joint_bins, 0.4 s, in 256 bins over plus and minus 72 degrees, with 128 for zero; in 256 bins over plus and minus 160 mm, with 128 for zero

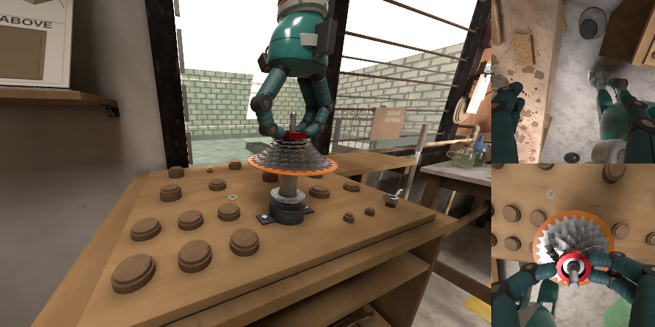R joints 113 90 -75 135 106 -85 157, 366 -233 146, 1 0 -100, 7 -100 0, 35, tips 0 -27 130, 12 25 130, -12 25 131. L joints 59 137 -7 111 -39 102 -64, 301 367 361, 0 0 -100, 0 -100 0, 126, tips 0 75 145, 12 -74 147, -12 -74 147. Torso joints 404. Base. Head -30 16. Camera 179 -46 179, 83 -48 -27, -50 -87 0

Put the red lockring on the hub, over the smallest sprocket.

124 128 132 128 128 127 43 80 128 127 128 128 129 128 128 130 128 128 128 128 128 128 128 128 255 128 128 128 128 128 128 128 128 128 128 128 128 128 128 128
